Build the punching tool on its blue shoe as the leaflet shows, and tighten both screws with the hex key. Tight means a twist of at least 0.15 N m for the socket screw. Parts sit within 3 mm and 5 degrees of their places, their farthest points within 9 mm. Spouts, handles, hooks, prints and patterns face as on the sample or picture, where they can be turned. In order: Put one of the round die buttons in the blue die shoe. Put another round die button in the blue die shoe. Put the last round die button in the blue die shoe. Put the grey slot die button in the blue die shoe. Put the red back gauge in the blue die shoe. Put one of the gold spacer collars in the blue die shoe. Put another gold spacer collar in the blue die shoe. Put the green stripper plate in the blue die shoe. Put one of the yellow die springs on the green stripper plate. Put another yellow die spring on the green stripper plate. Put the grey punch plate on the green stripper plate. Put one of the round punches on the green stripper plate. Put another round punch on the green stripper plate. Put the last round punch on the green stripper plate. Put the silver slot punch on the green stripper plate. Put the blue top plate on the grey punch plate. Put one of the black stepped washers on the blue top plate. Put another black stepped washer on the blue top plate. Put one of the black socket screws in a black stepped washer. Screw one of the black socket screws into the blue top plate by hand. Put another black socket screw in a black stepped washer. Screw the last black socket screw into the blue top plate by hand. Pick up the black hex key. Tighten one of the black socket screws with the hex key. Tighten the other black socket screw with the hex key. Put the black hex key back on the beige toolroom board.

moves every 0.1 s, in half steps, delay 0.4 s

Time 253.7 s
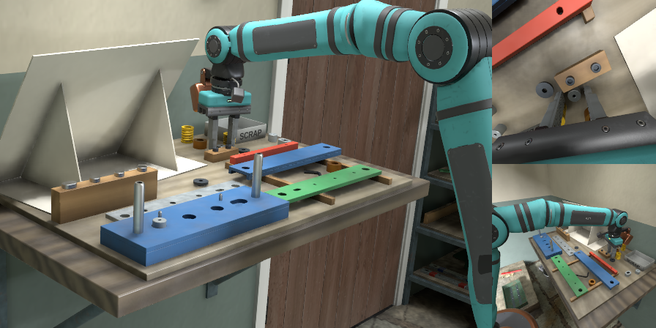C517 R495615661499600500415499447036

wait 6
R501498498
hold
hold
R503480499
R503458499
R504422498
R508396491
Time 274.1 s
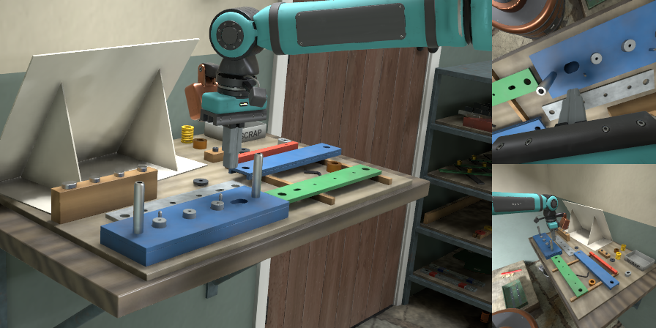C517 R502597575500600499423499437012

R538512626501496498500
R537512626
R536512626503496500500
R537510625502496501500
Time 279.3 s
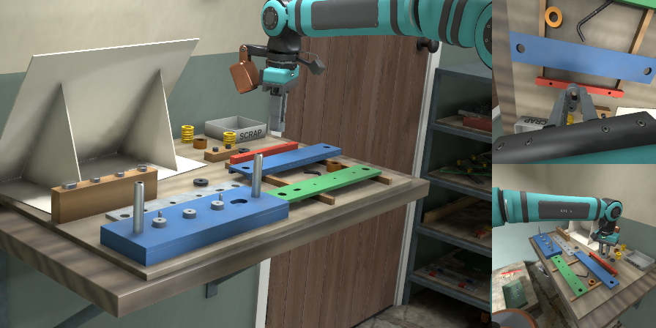C517 R524596645500600500472500404021

R477468387498458500500
R477468387498458502500
R477466387498458502500
R478466389500458502500
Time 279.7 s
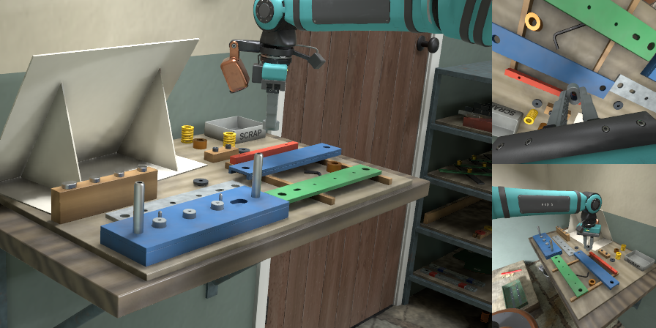C517 R519590624500600501499501400021

R477466388500458500500
R476466388498458499500
R477468388498458499500
R477470388497458501500
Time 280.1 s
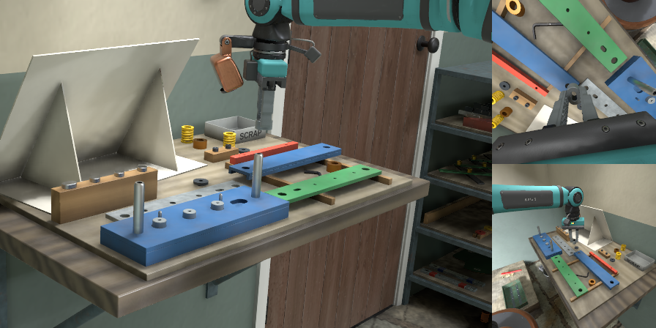C517 R514585603500600500527500404021

R478476387499458502500
R478502395499460502500
R481538408498466499500
R487576439497476500500
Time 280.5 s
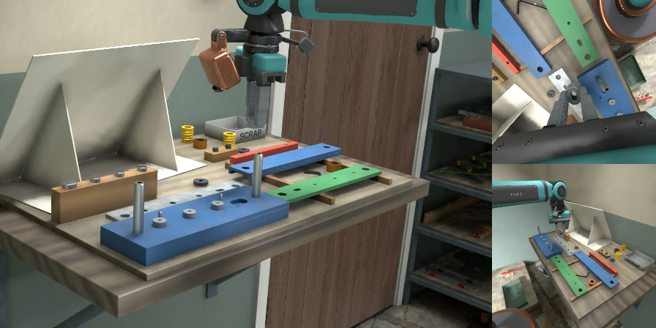C517 R510579583501600500552500414021

R494596466
R500602489499496501500
R502594496
R501572499
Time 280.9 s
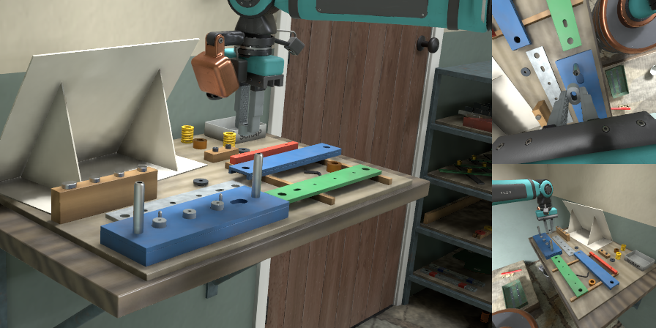C517 R506582564501600500571500429021

R501548499
R503522500
hold
hold
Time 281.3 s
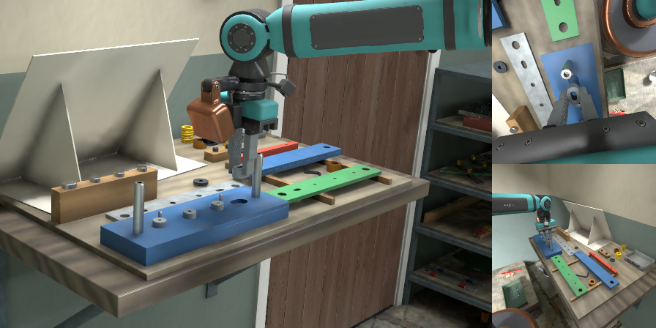C517 R505601562500600500573499432021

hold
R501504499
R501512499
R501516499
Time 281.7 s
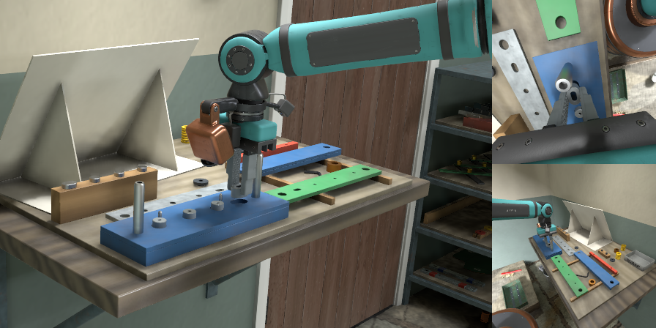C517 R505605562500600500573500432021

R501514499
R501510499
R501508499500500500510
R501504499500500500509
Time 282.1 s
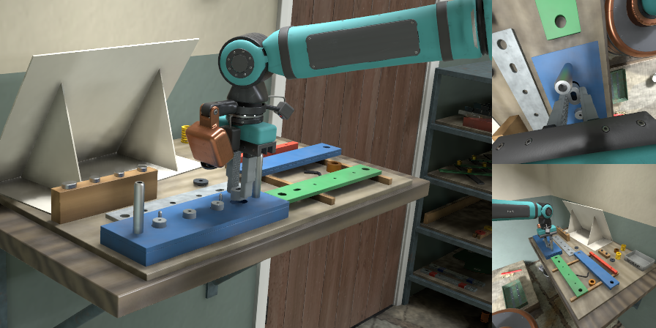C517 R505607562500600500573500432021

hold
R504498499
R504496499
R503488500
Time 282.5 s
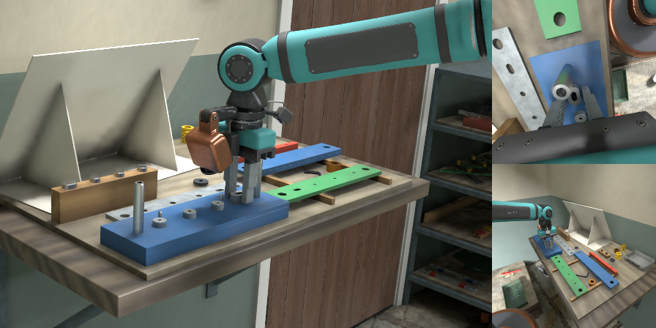C517 R505609562500600500573499432030

R503478500
R503474500
R504476499
R501484499
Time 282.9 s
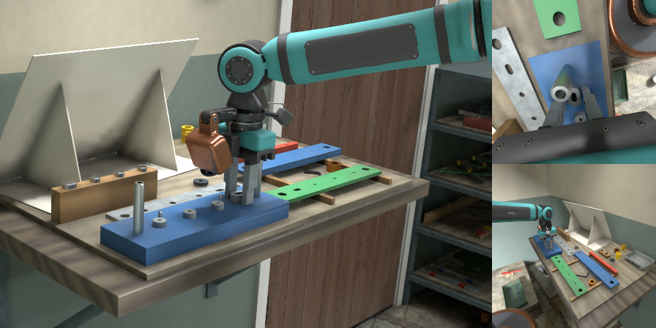C517 R505609562500600500573499432030

R501490499
hold
R503498500500498500470
hold
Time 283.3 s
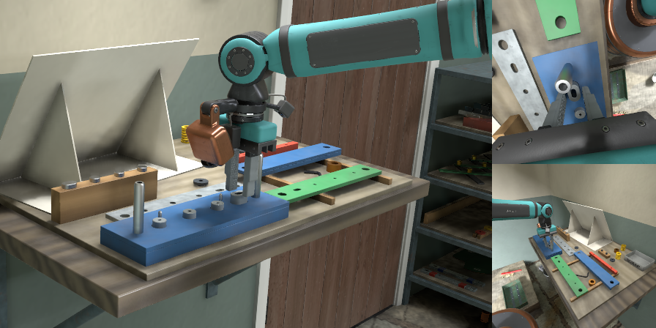C517 R505605562500600500573500432030

hold
hold
hold
R501502499
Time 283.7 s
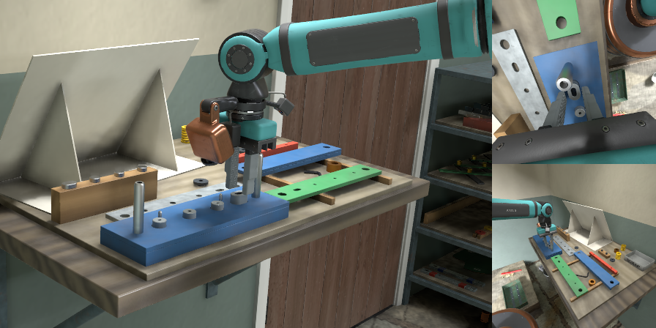C517 R505605562500600500574499432007

R501510499
R501516499
R503518497
R503522497
R501524499
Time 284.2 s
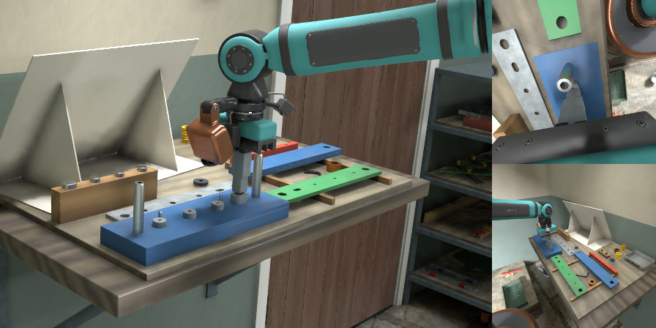C517 R505606562500600500574499432000

hold
hold
R501504499500500500500
R501484499500502500500
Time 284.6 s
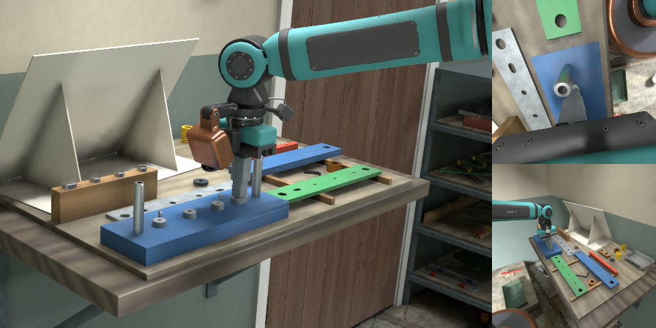C517 R505607562500600500574500432000

R501452504500506500500
R498424513500514500500
R491428537500536500500
R483450559500558500530
R480472576500572500500
R480482579502576501500
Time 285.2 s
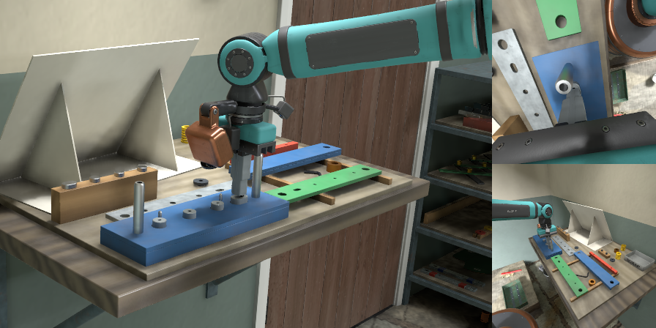C517 R505603562500600500572500431000

R489488578502578501500
R498492577500578500500
R506492574500576500500
R509494574502576500500
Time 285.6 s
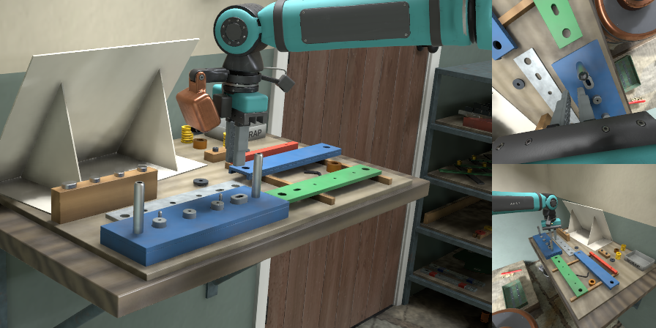C517 R502594573500600499543499410030

R514492572502576500500
R517492572502576500500
R518492572500576500500
R520492574502576499500
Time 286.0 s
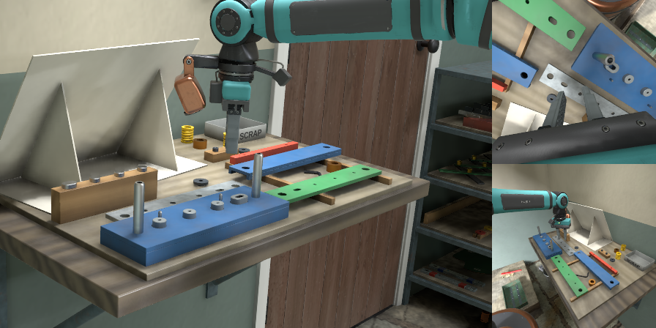C517 R501593588500600499494499400030

R523492572502576499500
R524492571502576499500
R524492570500576500500
R526492572500578500500
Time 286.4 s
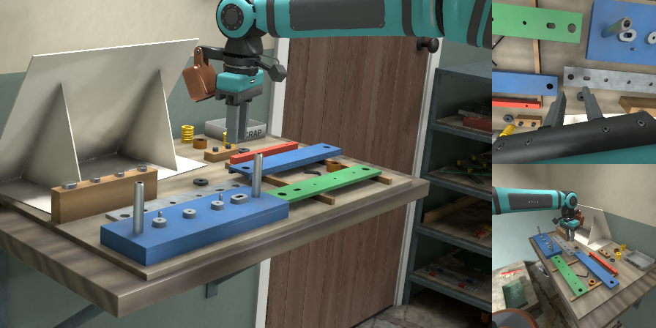C517 R503592601500600499447499415030

R526492570500578500500
R526492570503576499500
R526492572503576499500
R528492571500576500500
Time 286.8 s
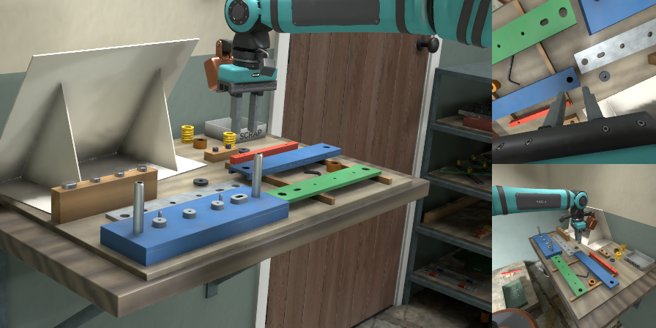C517 R507591615500600499413500451030

R529492570500576500500
R529492571500576500500
R528494570502576500500
R529492568502574499500
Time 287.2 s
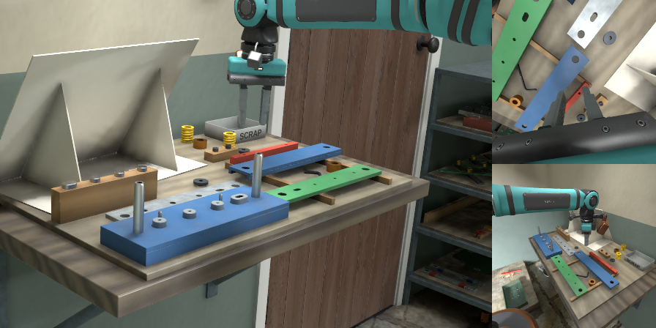C517 R512590628500600500400500498030

R525492557502562499500
R517494541500546500500
R511496522500526500500
hold
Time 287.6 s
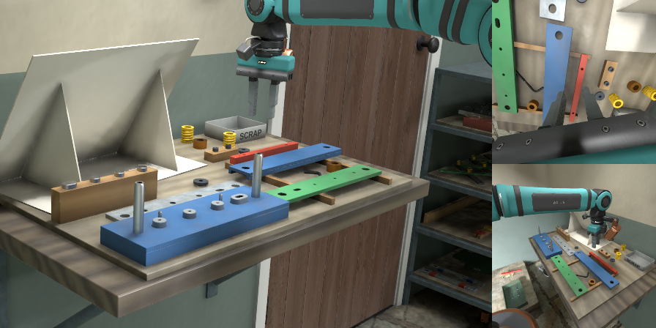C517 R517589642500600500411500546030

hold
hold
R501512499
R501532499
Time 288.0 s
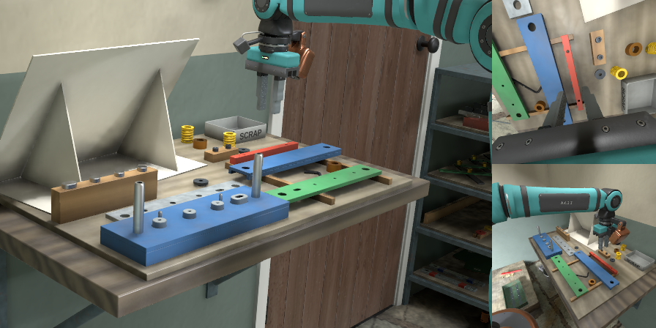C517 R520589649500600500427500568030

R501564499
R503588497
R504592499
R504580499
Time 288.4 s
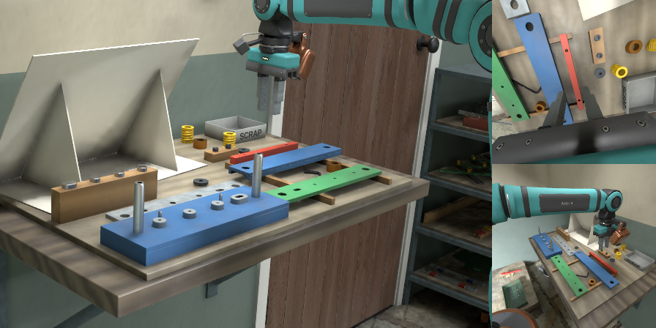C517 R520591649500600500427500568030

R503556500
R501536499
R501518499
hold
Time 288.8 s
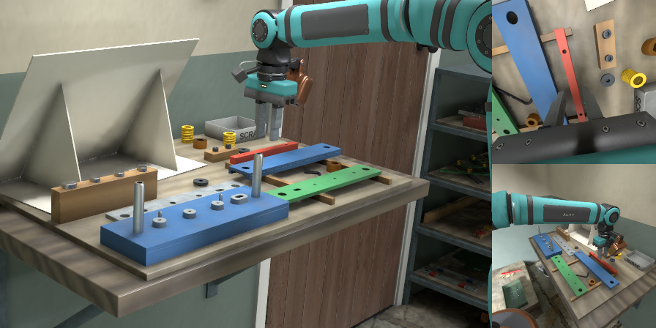C517 R520607649500600500427500568030

hold
R501496499500500500470
hold
hold
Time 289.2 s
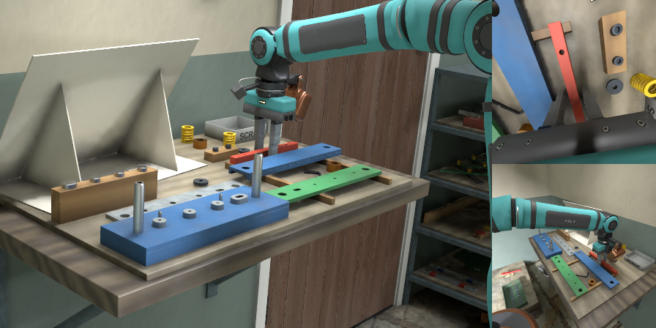C517 R520613649500600500427500568030

hold
hold
hold
R503482497
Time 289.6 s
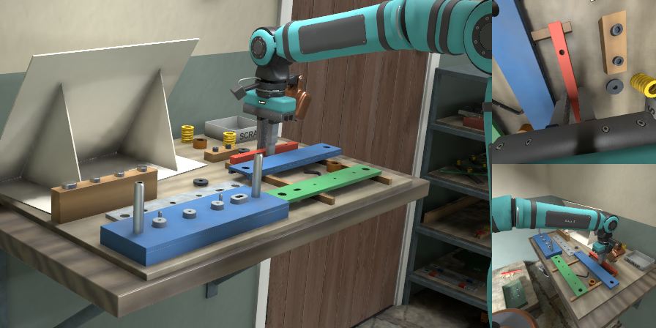C517 R520613649500600500427500568016

R499468490
R487454460
R473452427
R462464401
R458478391
R456490385
R456492383
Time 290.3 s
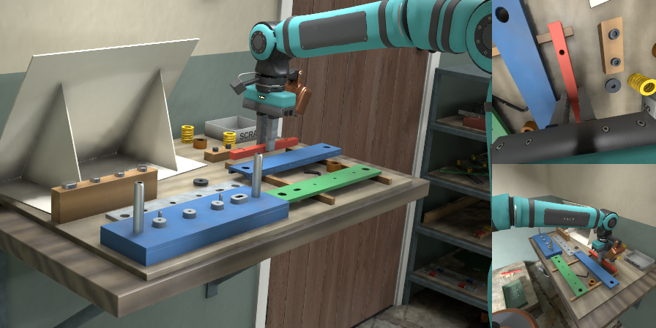C517 R518608645500600500427500568016

R456492383
R457492384
R457492384
R456492383
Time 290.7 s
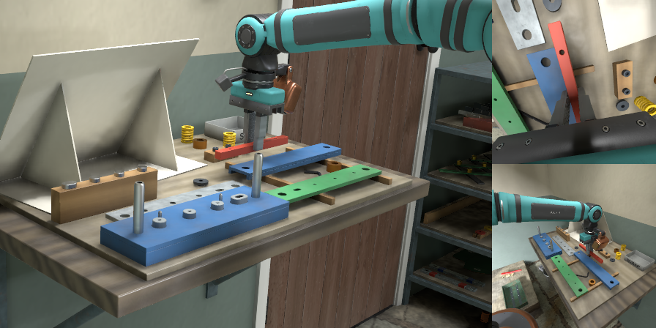C517 R510605625500600501427500568016

R456492383
R456492383
R457492384
R456492383
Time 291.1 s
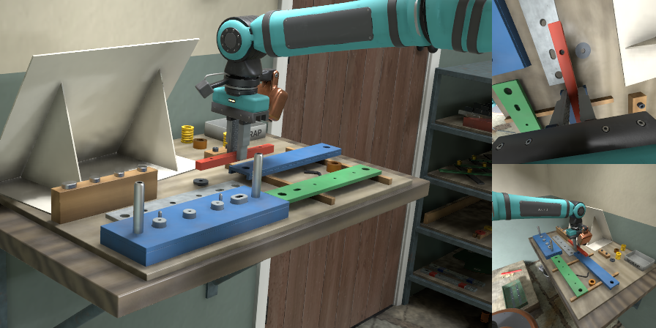C517 R501604604500600501427500568016

R456492383
R456494385
R458494391
R462494401
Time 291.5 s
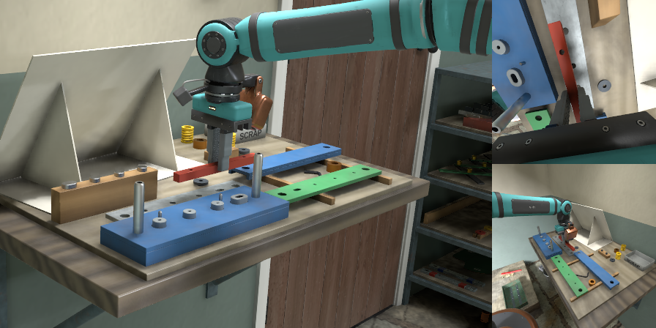C517 R493603582500600501427500568016

R471492425
R482494451
R494494476
R499496490
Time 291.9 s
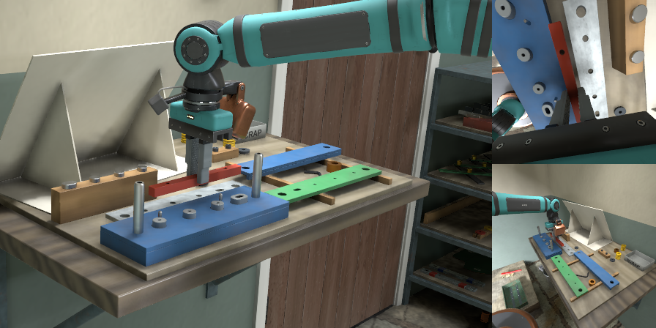C517 R485603561500600501427500568016

hold
hold
hold
hold
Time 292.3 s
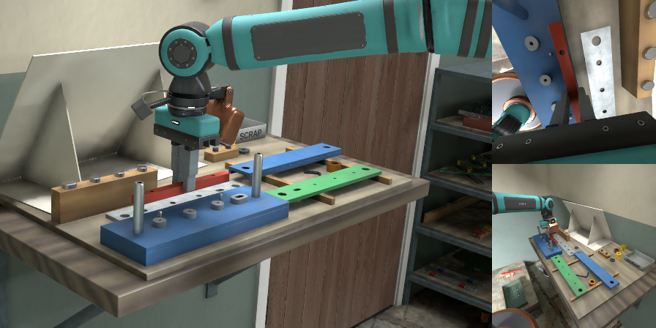C517 R481603553500600500427500568016

hold
R512496489
R520498481
R526500478499500501500
R523502481
R516504488
R507502493
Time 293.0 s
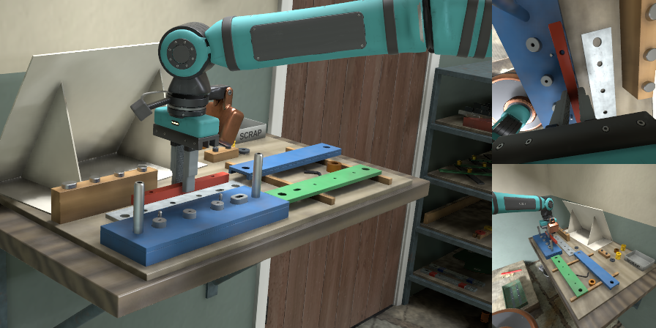C517 R482603552500600500427500568016

R501502499
R501502499
R503502500
R503502500
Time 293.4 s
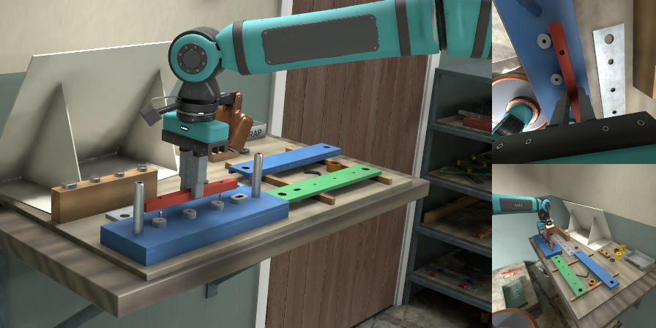C517 R486604549500600499427500568016

R503502500
R501504499
R503506497
R503512497
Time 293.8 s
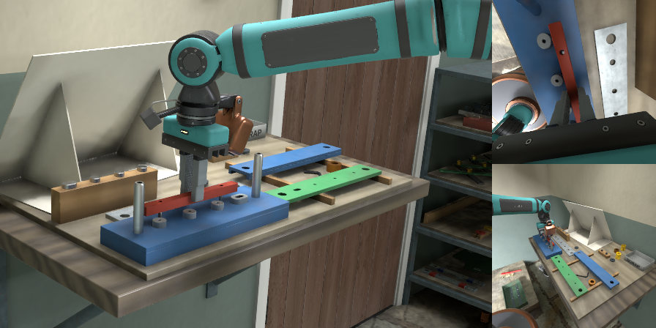C517 R485606549500600499427500568016

R501514499
R501516499
hold
hold
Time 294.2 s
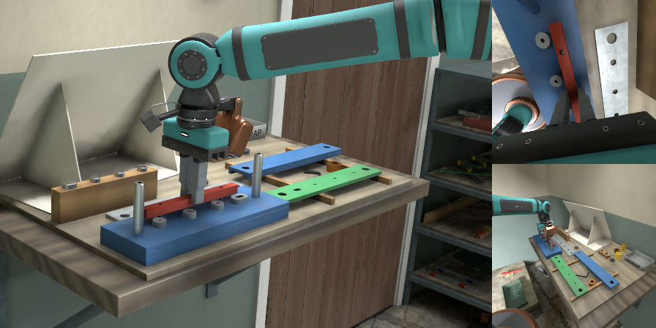C517 R485607549500600499427500568016

R501510499
R501514499
R501518499
R501522499
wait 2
